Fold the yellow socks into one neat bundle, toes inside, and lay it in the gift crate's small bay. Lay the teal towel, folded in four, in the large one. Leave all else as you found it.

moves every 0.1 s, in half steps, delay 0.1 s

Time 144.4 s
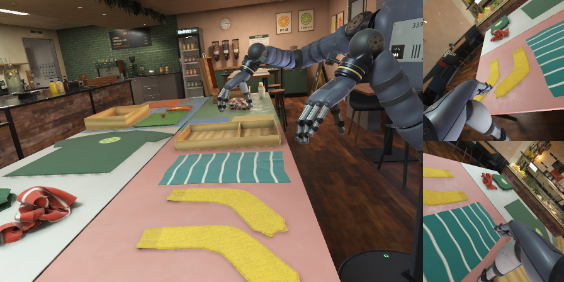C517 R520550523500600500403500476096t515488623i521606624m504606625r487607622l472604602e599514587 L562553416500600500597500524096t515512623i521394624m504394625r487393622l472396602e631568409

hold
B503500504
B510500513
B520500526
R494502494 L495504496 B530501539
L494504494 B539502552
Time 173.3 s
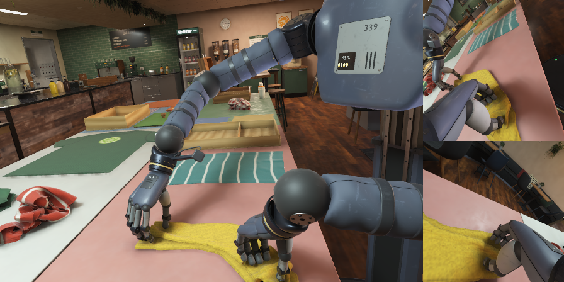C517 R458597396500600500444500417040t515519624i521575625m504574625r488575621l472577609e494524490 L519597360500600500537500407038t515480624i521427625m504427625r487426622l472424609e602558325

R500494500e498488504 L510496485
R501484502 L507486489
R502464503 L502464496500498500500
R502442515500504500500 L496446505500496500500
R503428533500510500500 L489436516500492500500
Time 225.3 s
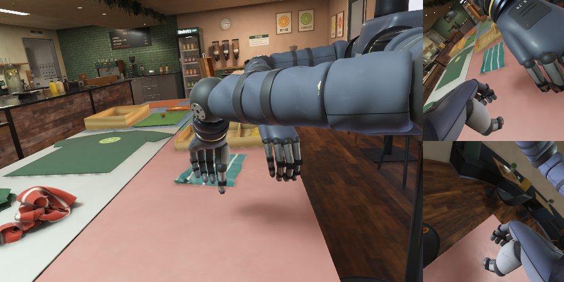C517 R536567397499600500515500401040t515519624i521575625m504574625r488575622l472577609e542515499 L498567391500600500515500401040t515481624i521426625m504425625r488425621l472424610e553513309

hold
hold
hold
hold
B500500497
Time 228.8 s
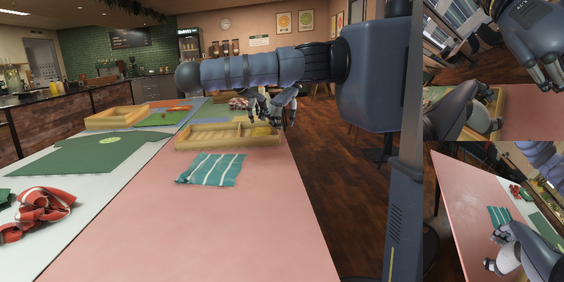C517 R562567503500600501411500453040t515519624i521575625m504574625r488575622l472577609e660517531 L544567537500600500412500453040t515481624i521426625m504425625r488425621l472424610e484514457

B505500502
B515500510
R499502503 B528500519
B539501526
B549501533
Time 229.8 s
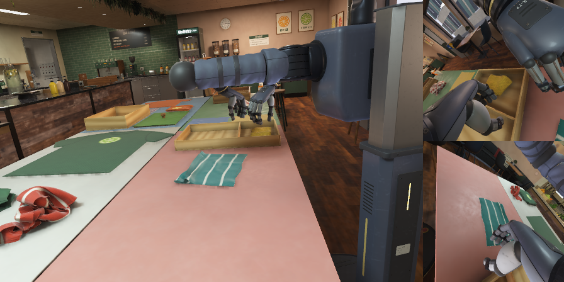C517 R546567530499600501421500439040t515519624i521575625m504574625r488575622l472577609e640517572 L522567560500600500421500438040t515481624i521426625m504425625r488425621l472424610e478514471

B560502538
B554502533
L502498499 B545501529
B535501523
B525501516
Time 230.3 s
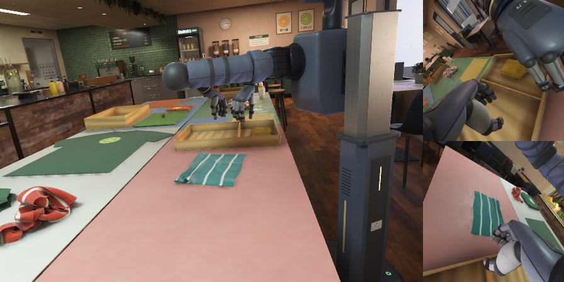C517 R531567549500600500430500428040t515519624i521575625m504574625r488575622l472577609e618517603 L503567576500600500430500429040t515481624i521426625m504425625r488425621l472424610e472514481

R502498496 B513501509
L503498498 B503500505
R503498498500502500500 B499500513
B499500527
R499500498500500500500 L498500497 B500500542
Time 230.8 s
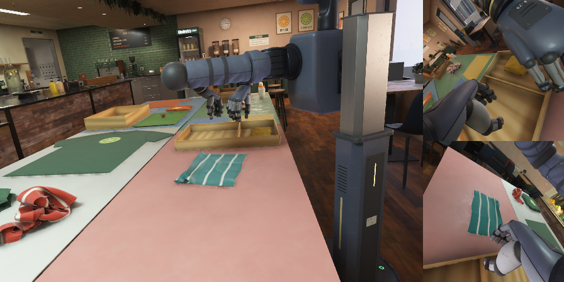C517 R528567549499600500433500426040t515519624i521575625m504574625r488575622l472577609e611517610 L499567574500600500434500425040t515481624i521426625m504425625r488425621l472424610e470514482

B500500554
R498500497 L498500497 B500500563
B500500569
B500500573
B500500575
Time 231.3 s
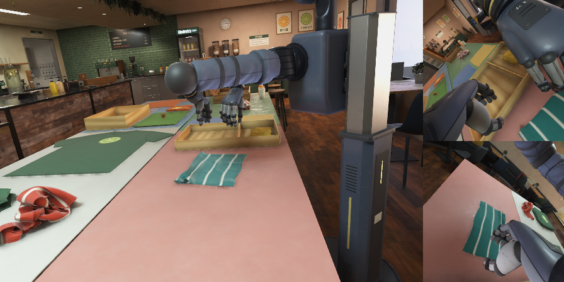C517 R520567530500600500452500413040t515519624i521575625m504574625r488575622l472577609e589517608 L485567548500600500452500412040t515481624i521426625m504425625r488425621l472424610e478514453

B500500574
R500500500 B500500570
B500500563
B500500554
B500500544
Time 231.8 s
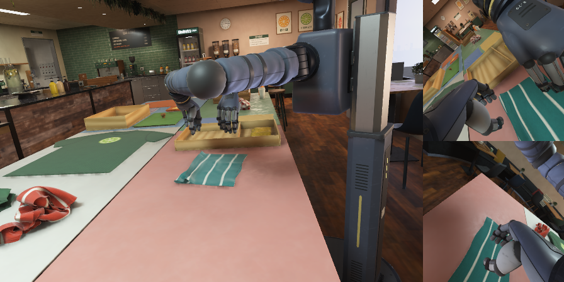C517 R516567506500600500476500403040t515519624i521575625m504574625r488575622l472577609e562517599 L478567514500600500476500403040t515481624i521426625m504425625r488425621l472424610e496514420

B500500531
L499500503 B500500517
R500500504 L500500504
hold
hold
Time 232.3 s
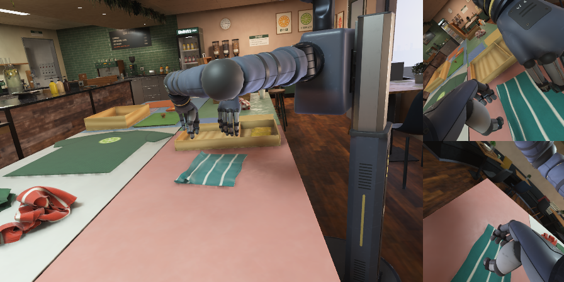C517 R516567498499600500484500401040t515519624i521575625m504574625r488575622l472577609e553517593 L478567504500600500484500401040t515481624i521426625m504425625r488425621l472424610e505514409

hold
hold
R497518495500506500500t500496500i500503500m500504500r500504500l500504500 L497518499500506500500t500503500i500496500m500497500r500496500l501496500
R491540489500510500500t500488500i500512500m500512500r500512500l500512500e498534489 L497540502500510500500t500512500i500488500m500488500r500488500l501487500
R489562486500512500500t500481500i500518500m500518500r500517500l500517498e501562486 L497560502500512500500t500518500i500482500m500482500r500483501l500483498
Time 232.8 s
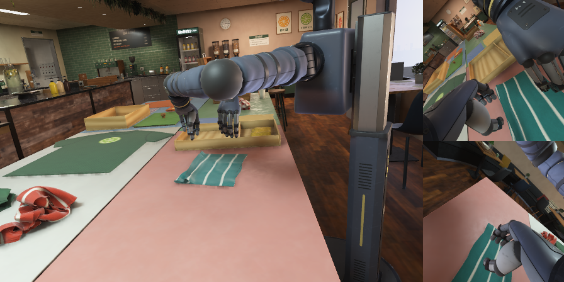C517 R516570498499600500481500402044t515518624i521576625m504577625r487577622l472579609e553518593 L478570504500600500481500402044t515482624i521424625m504424625r488423621l472421610e504514410

R488574484500512500500t500485500r500514500e504578479 L495572499500512500500r500485500
R491576485500510500500m500508500e508578479 L495576499500510500500l500494498
R493572488500506500500e513576478 L497572499500508500500
R496560493e513560483 L500560500
R497544495e511544487 L500544500
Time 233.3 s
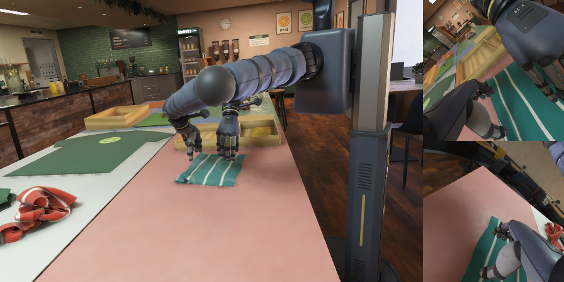C517 R513589494500600500473500404078t515501624i521593625m504593625r487593622l472595607e555537588 L476589504501600500472500404077t515499624i521407625m504407625r488406622l472405607e501518414

R498522497e508526493 L500522500
L500506500
hold
hold
hold
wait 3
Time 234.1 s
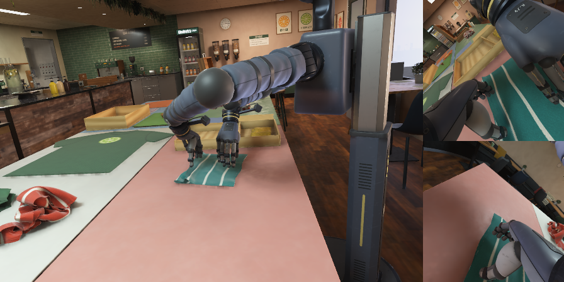C517 R512593494500600500473500404078t515500624i521593625m504593625r487593622l472595607e556543586 L476593504500600500472500404077t515499624i521407625m504407625r488406622l472405607e500519415

L501498502
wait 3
R501518502500502500500 L498518501
R499534503e511530496 L498534501
R499534503e515536493 L498534501
R500522500e512528493 L500522500
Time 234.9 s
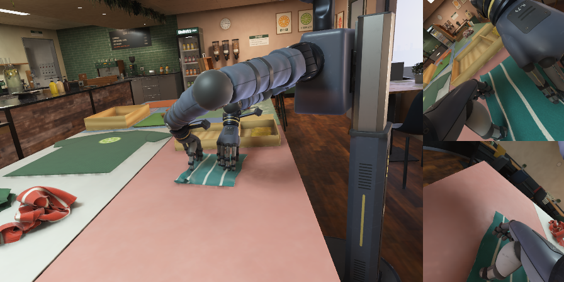C517 R512598494500600500472500404078t515500624i521593625m504593625r487593622l472595607e557546586 L476597504500600500472500404077t515499624i521407625m504407625r488406622l472405607e499520416

R500510500e507516496 L502510499
L501508497
hold
Rm500501501
Rt500505500i500495500m500496501r500496500l500496501 Lt500495500i500505500m500504500r500504500l500504501
Rt500506500m500495500l500496502 Lt500494500i500506500m500505500r500505500l500504502
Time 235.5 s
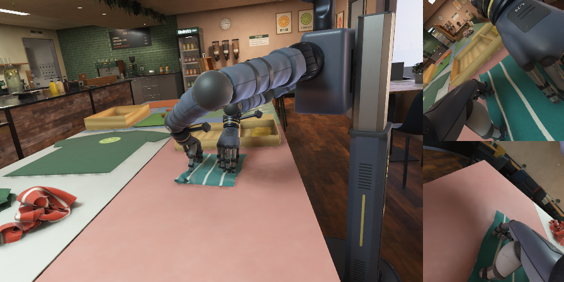C517 R512598494500600500472500404078t515500624i521593625m504593625r487593622l472595607e559549585 L476599505500600501472501404077t515500624i521407625m504407625r488406621l472405607e499521417

Ri500494500m500495500r500496500l500496501 Lt500494500r500505500
R501506502t500507500i500494500m500495500r500496500l500492501 Lt500493500i500506500m500505500r500505500l500508501
Ri500494500m500495500r500495500 Lt501493500i500506500m500505500r500505500l500507501
Rt500507500i500494500m500495500l500494500 L499506498m500505501r500505500
R498508501t501507500i500494500m500495500r500495500l500495500 Lt501493501i500506501m500505501r500505500l500504500
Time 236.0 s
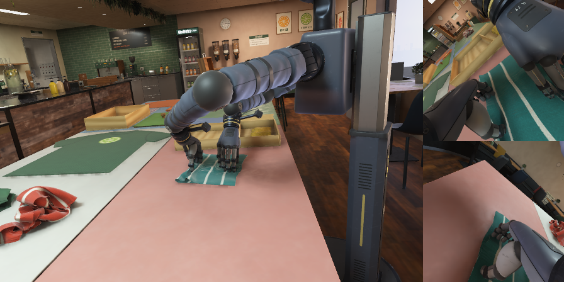C517 R513598494500600500472500404067t514505624i521586625m504587625r488587622l472584609e559549585 L476599505500600501472501404066t514495624i521414625m504412624r488413621l472415609e499521417

Rm500495500r500495500l500495500 Lt500494501i500506501m500505501r500505500l500504500
Rt500507500i500495500m500495500r500495500l500495500 Lt500494500m500505500r500505500l500504500
Rt500507500i500495500m500495500r500495500l500495500 Lt500496500m500505500r500505500l500504500
Ri500495500m500496500r500495500l500495500 Lt500496500i501504500m500505500r500505500l500504500
Rt500506500i500495500m500496500r500495500l500495500 Lt500496500m500505500r500505500l500504500
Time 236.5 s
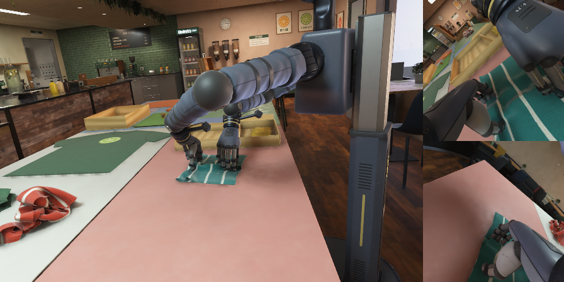C517 R512598494500600500472500404056t515510624i521580625m504580625r488579622l472577609e559549585 L476598505500600501472501404055t515488624i521418626m504419625r488421621l472421609e499521417

R501508502i500495500m500496500r500495500l500495500 Lt500495500i500505499m500505500r500505500l500504500
Rt501506500i500495500m500496500r500495500l500495500 Li500505500m500505500r500505500l500504500
Rm500496500r500494500l500495500 Lt500495500i500505500m500505500r500505500l500504500
Rt501505500i500496500m500496500r500494500l501495500 Li500505500m500505500r500505500l500505500
Rt501506500i500496500m500496500r500494500l501495500 Lt500495500i500506500m500505500r500505500l500505500
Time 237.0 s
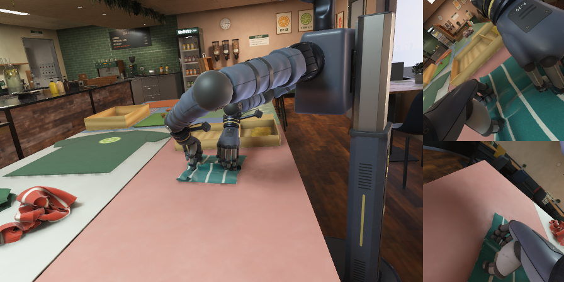C517 R512598494500600500472500404046t514514624i521575625m504575625r488571622l472569609e559549585 L476598505500600501472501404046t515485624i521422626m504425625r488429621l472427609e499521417

Ri500496500m500496500r500494500l500495500 Lt500495500i500506500m500505500r500505500l500505500
R498506501i500496500m500496500r500494500l500495500 Lt500494500i500506500m500505500r500505500l500505500
Rt500506500i500495500m500496500r500494500l500495500 Lt500494500i500506500m500505500r500505500l500506500
Rm500496500r500494500l500495500 Lt500494500i500506500m500505500r500505500l500506500
R501508502t500506500i500495500m500496500r500494500l500495500 Lt501493500i500507500m500505500r500505500l500506500
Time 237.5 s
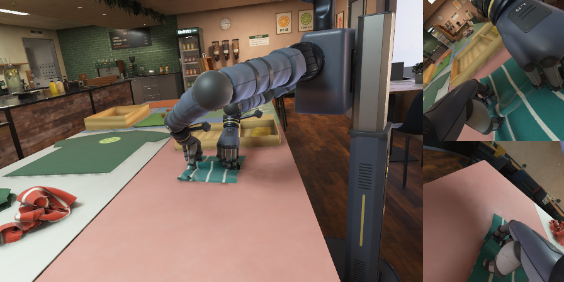C517 R512598494500600500472500404037t515518624i521571625m504569625r488562622l472561609e559549585 L476598505500600501472501404034t514480625i521429626m504432625r488436622l472435610e499521417

Rt500506500i501495500m500496500r500494500l500495500 Lt501493500i500507500m500505500r500505500l501506500
Rt501506500i501495500m500496500r500494500l500495500 L501506497t500493500i500507500m500505500r500505500l501506500
R500506500t501506500i500494500m500496500r500494499l500495500 Lt500493500i500507500m500505500r500505500l500506500
Rt501507500i500494500m500496500r500494499l500495500 L499508498t500493500i500508500m500505500r500505500l500506500
Rt500507500i500494500m500496501r500494500l500496500 Lt500492499i500508499m500505500r500505500l500506500
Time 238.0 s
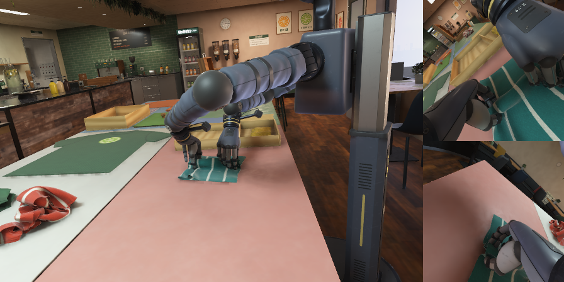C517 R512598494500600500472500404026t515523624i521565626m504563625r487553622l472553609e559549585 L476598505500600501472501404019t515472625i521437626m504439626r488444622l472445610e499521417

Rt500507500i500494500m500496501 Lt500491499i500509499m500505500r500505500
Rt500507500i500494500m500495500r500497500 Lt500491499i500509499m500505500r500505500
Rt501508500i500493500m500494500 Lt500497499i500503499m500505500r500505500
Rt501508500i500493500m500494500 Lm500506500
Rt501509499i500492499m500495500 L498506497m500506500
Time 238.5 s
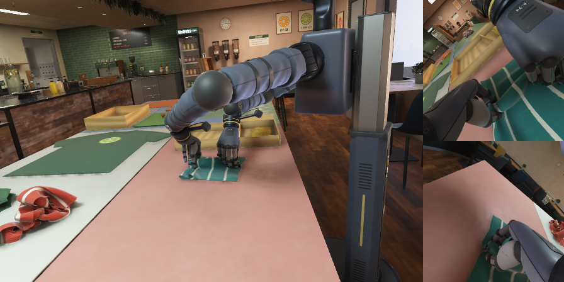C517 R512598494500600500472500404011t514530625i521557626m504556625r487548622l472549609e559549585 L476598505500600501472501404008t515468626i521445627m504445626r487451622l472451610e498521417

Ri500492498m500494500 Lt500488497i499507498m500502499r500500499
Rt501504499m500494499 L498508497t502472490i499515495m500505496
Rt502514496i499493497m500497498 Lt505459481i498522491m500508494
Rt504530489i498486494m501494496 L498506497t506458477i498523488m500510494
R498506501t506543479i497478489m501490494 Lr500501500
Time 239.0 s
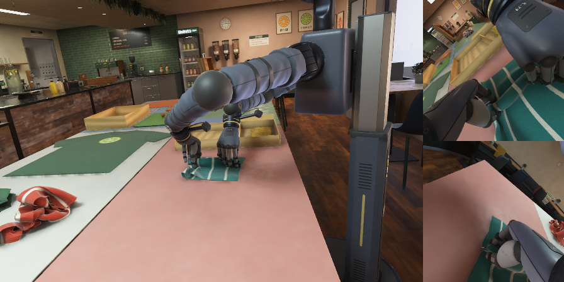C517 R512598494500600500472500404002t514532625i521550625m504550626r487548622l472549609e559549585 L476598505500600501472501404002t515465625i522447626m504447625r487452621l472451610e499521417

Rt507544476i497476488m501489493 Lt506459477i497523488m501511495
R500506500 Lt506459477
Rt507544476i497476487m501488493 Lr500501500
L499508498t506458477i497524488m503512494
hold
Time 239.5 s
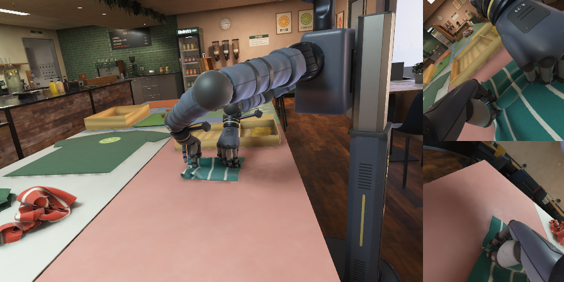C517 R512598494500600500472500404000t514535625i521550626m505551625r487548622l472549609e559549585 L476598505500600501472501404001t515464624i522447626m502448625r487452622l472451610e499521417

L499508498
hold
hold
R500482500 L499484498
R500458500 L499460498
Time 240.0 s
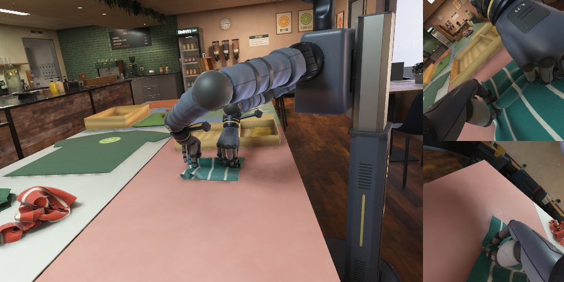C517 R512598494500600500472500404000t515536625i521550626m509551626r487548622l472549609e559549585 L476598504500600500472500404001t516463624i522447626m507448625r487452622l472451610e499521417

R499434498 L500436500498500501500i497525488
R502424499499500498500 L503424501
R502432499 L503432501
R500450500e487460505 L502448499
R498474501e490466506 L500472500
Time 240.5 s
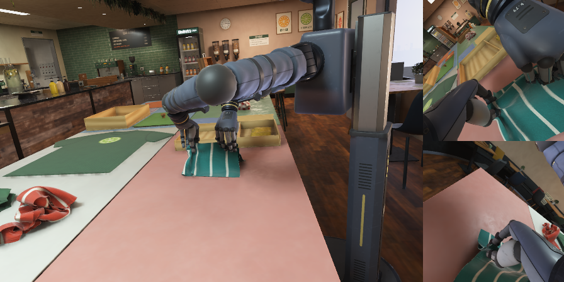C517 R512581494501600500472500404000t515536625i521550626m509552626r487548622l472549609e556542586 L476582504500600499472499404001t516463624i522447626m507448625r487452622l472451610e501517413

R500492500
hold
hold
hold
R502478511e496478509 L502480508
R505454520e494448525 L507456519
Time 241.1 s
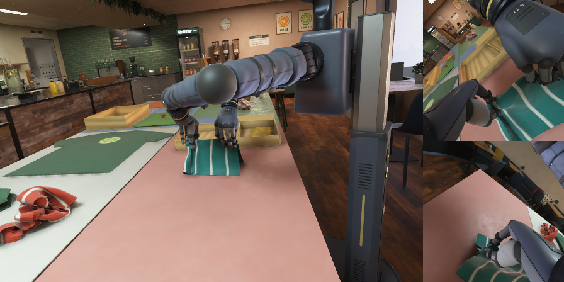C517 R512579494501600500472500404000t515536625i521550626m509552626r487548622l472549609e555538587 L476579504500600499472499404001t516463624i522447626m507448625r487452622l472451610e501517413

R507436531501498502500e497426537 L509434530
R509426539e502424538 L509424539500498500500
R505426551498498501500e512424547 L505424551
R500434566497498499500e523454554 L499434561501498502500
R492450580496498500500 L492450572500498504500
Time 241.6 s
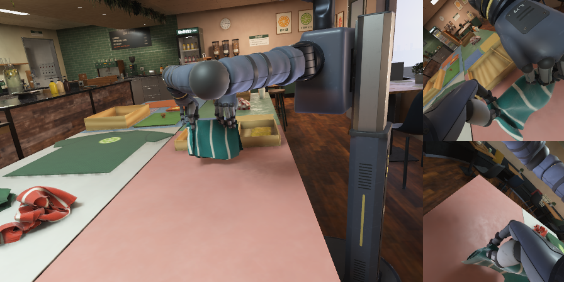C517 R514561505499600500473499404000t515536625i521550626m509552626r487548622l472549609e555520597 L478561514500600500473500404001t516463624i522447626m507448625r487452622l472451610e497514417

R488468589493496500500 L486466581501498506500
R482482595493496500500 L481482586502496508500
R480490596494496501500 L479490585502496508500
R481492593494496501500 L480492584502496508500
R482494595494496501500 L480492584502496508500
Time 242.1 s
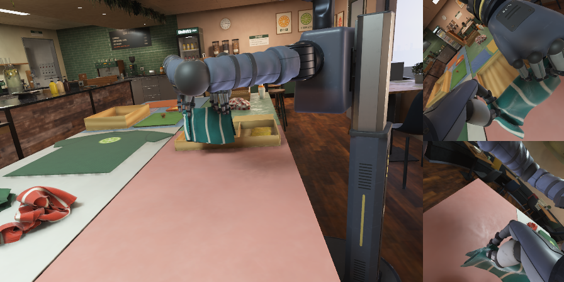C517 R509554529499600493476493403000t515536625i521550626m509552626r487548622l472549609e565521612 L473554537494600501476499403001t516463624i522447626m507448625r487452622l472451610e487513435

R483500596492496502500 L481498586502496508500e474492574
R485506595491496501500 L484506586503496510500e481492574
R490518592493496500500e536520530 L489520583502496511500e485498572
R497534588494496501500e537524527 L495532582501496509500
R504548581494496501500e543532525 L504546577502496508500
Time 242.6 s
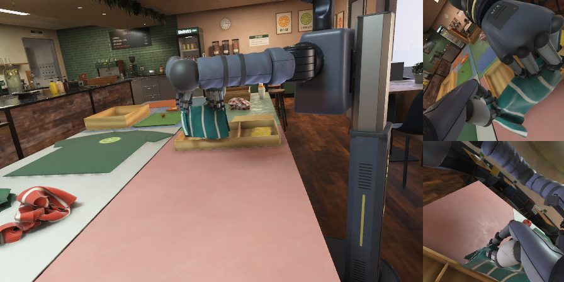C517 R506556554498599486480486403000t515536625i521550626m509552626r487548622l472549609e575527621 L469556560486599502480499402001t516463624i522447626m507448625r487452622l472451610e481512456

R509558576492496502500e539540519 L511560573502496508500
R511564573494496501500e537538515 L512564570503496510500
R512566570494498501500e532534511 L511566568502496508500
R511566568494498501500e530532508 L511564568502496508500
R512564570494496501500e524528504 L513564569502496508500
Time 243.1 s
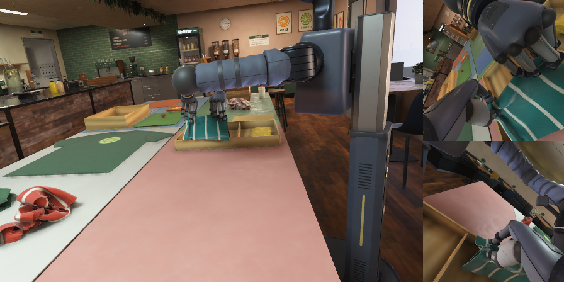C517 R508572574496598479483479404000t515536625i521550626m509552626r487548622l472549609e585536626 L471572579480598503483499401001t516463624i522447626m507448625r487452622l472451610e480517474

R511562573496496500500 L513562572502498508500
R512558574496498500500 L512558574503498505500
R512554574 L512554574
R512548570 L512548570
R509536558 L511536557
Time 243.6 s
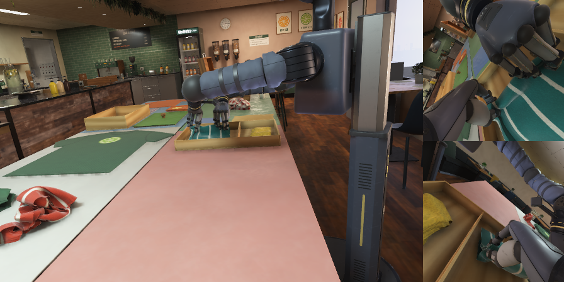C517 R511588594496597475485474404000t515536625i522551626m509552626r487548622l472549609e590543626 L474588599475597504485500401001t516463624i522447626m507448625r487452622l472451610e485526494

R507526543 L509524542501500502500
R504512523 L503512521
hold
hold
hold
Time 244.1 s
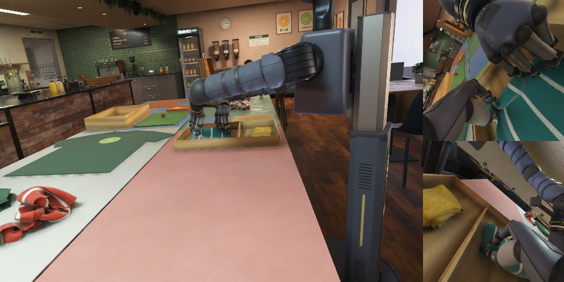C517 R512593602496597475485474404000t515536625i522551626m509552626r487548622l472549609e590544626 L475593607475597504485500401001t516463624i522447626m507448625r487452622l472451610e490530504

hold
hold
R501500502 L500498504t505459478
R502492520498500501500t505537481i497480490m496490494r500502500l500502500 L502492522t504465482i498520490m498509495r500497501l499497500
R508480540t502516493i499501499m496504498r500511501l498512501 L506480541t501487494i499502497m497496499r500492500l498488501
R507456547t500491499i500518500m498517500r500521500l499523501e501470513 L508454549t499511500i500484500m499483500r498474502l499477500
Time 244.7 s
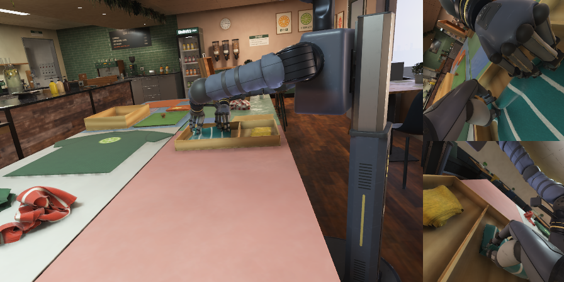C517 R512591604496597474486474405000t515536625i522551626m506552626r487549622l472550609e590544626 L475592610475597504485500401001t515463624i521447626m506447625r487451622l472449610e490530506

R508434544t500482500i499522500m499520500r500522500l501524500e501460518 L507432543t500519501i500480500m498485500r500473501l501478500
R512416535502504499500t500477501i499520499m499520500r501516499l502516499e513458522 L507414519500498500500t500523501i500479499m499482500r501481499e500450516
R516412527505512497500t500487501i500511499m499509500r501509499e528460527 L506410494500496496500t500513500i500490499m499490500r502494498l501493499e485448490
R523414531509520495500t500496500i500503499r500504499e546460533 L503414470499492491500t500503499m500495500e479452468
R531420540513528495500m500499500 L506422455498490485500t500499500i500501500e472460454
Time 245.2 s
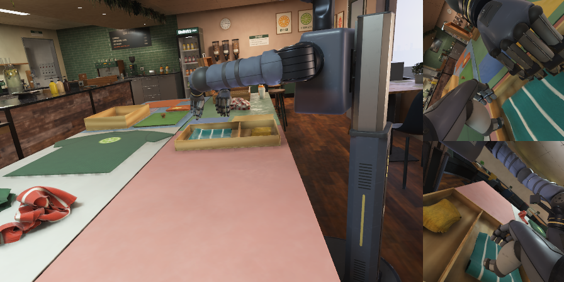C517 R516572615496597477480477405042t515518624i521575625m504576625r488574622l472576610e594534631 L477572615477597503487500401042t515482624i521425625m504425625r488424622l472425610e492520512

R537426546516534492500t500501500i500499500 L506426440499488482500r500501500e468466442
R539432546518538491500 L508430435499488479500e468470435
R540438544516538492500 L507438433499488479500e476472437
R535440542515536493500 L505442439499488482500
R529452536513528495500 L505452450498490485500
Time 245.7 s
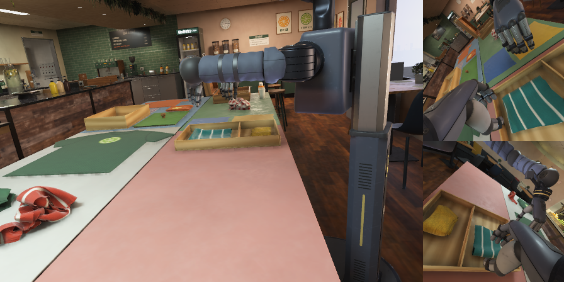C517 R526554627497600493449493415040t515519624i521574625m504575625r487575621l472576609e611523640 L479553599493600501498501400040t515481624i521426625m504425625r488425622l472424609e485511497

R521464527511520496500 L503464463497494488500
R511482514505512497500 L502482480
hold
R501500502
hold
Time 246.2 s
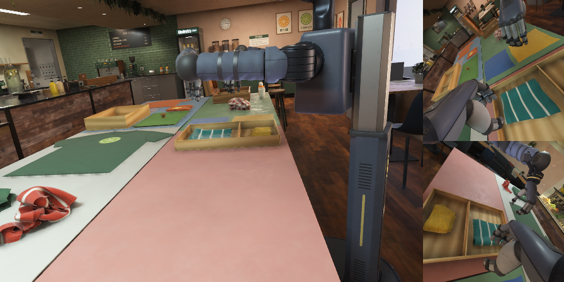C517 R530547633500600500437499422040t515519624i521574625m504575625r487575621l472576609e617518641 L480547592500600500502500400040t515481624i521426625m504425625r488425622l472424609e482508489

hold
hold
R499500498
R499500498
hold
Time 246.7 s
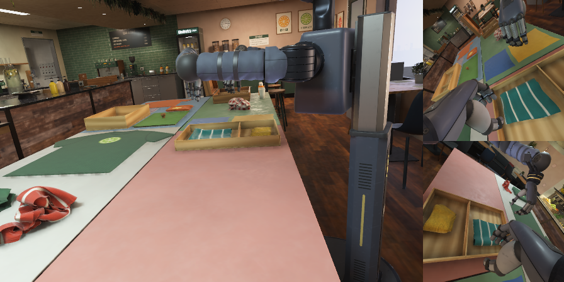C517 R530547633500600499438499422040t515519624i521574625m504575625r487575621l472576609e617518641 L480547592500600500502500400040t515481624i521426625m504425625r488425622l472424609e482508489

hold
hold
hold
hold
hold
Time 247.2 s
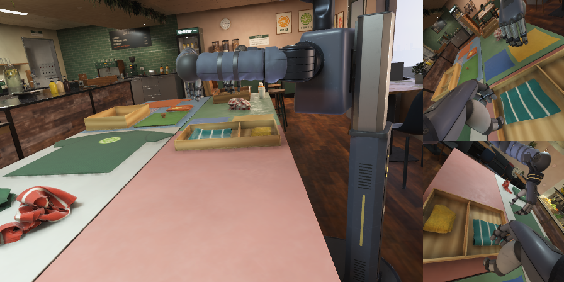C517 R530547632500600499438499422040t515519624i521574625m504575625r487575621l472576609e617518641 L480547592500600500502500400040t515481624i521426625m504425625r488425622l472424609e482508489

done
